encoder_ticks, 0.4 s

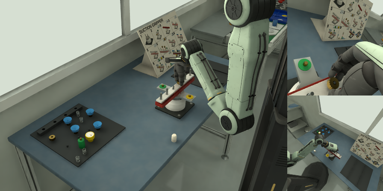R joints 50 -12 135 -15 -89 22, 294 -312 148, 0 0 -100, 23 -97 0, 23, tips 13 37 147, 31 77 150, 10 81 151, -14 51 68. Torso joints 737. Base. Camera 201 921 916, 18 -80 -57, -98 -21 -1
2617,1908,3585,1872,1034,2299,23,13,37,147,31,77,150,10,81,151,-14,51,68,737,0,0,2048

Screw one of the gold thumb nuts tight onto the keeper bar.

2778,1914,3578,2164,1059,1886,37,19,28,149,30,84,150,8,84,150,-13,49,79,737,0,0,2048
